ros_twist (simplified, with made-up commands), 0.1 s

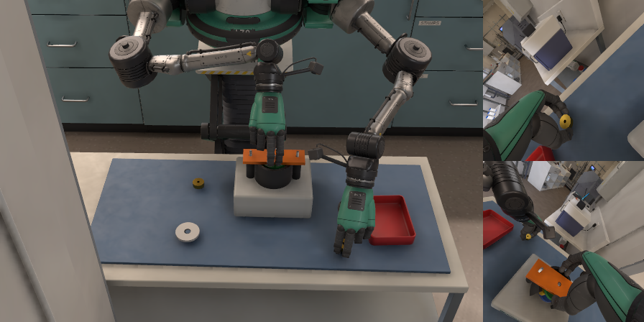R 507 82 973, 3 -1 -100, 100 0 3, 46, tips 15 16 125, 24 77 125, 7 78 126, -10 41 66, -21 39 59. L 659 237 846, 0 0 -100, -98 18 0, 26, tips 15 -28 124, 24 -68 125, 6 -69 125, -10 -43 56, -21 -41 51. Base. Camera 1473 50 1808, -75 -3 -67, -4 100 -1

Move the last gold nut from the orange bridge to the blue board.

right_twist: {linear: {x: 0.000, y: 0.003, z: -0.010}, angular: {x: 0.00, y: 0.00, z: 0.00}}
right_gripper: {position: 0.046}
right_thumb: {thumb_x: 0.000, thumb_y: 0.000, thumb_z: 0.000}
right_index: {index_x: 0.000, index_y: 0.000, index_z: 0.000}
right_middle: {middle_x: 0.000, middle_y: 0.000, middle_z: 0.000}
right_ring: {ring_x: 0.000, ring_y: 0.000, ring_z: 0.000}
right_little: {little_x: 0.000, little_y: 0.000, little_z: 0.000}
left_twist: {linear: {x: 0.000, y: 0.001, z: 0.051}, angular: {x: 0.00, y: 0.00, z: 0.00}}
left_gripper: {position: 0.039}
left_thumb: {thumb_x: 0.000, thumb_y: 0.081, thumb_z: 0.000}
left_index: {index_x: 0.000, index_y: -0.077, index_z: 0.001}
left_middle: {middle_x: 0.000, middle_y: -0.067, middle_z: 0.000}
left_ring: {ring_x: 0.001, ring_y: 0.023, ring_z: 0.043}
left_little: {little_x: -0.008, little_y: -0.008, little_z: 0.011}
cmd_vel: {linear: {x: 0.000, y: 0.000}, angular: {z: 0.00}}
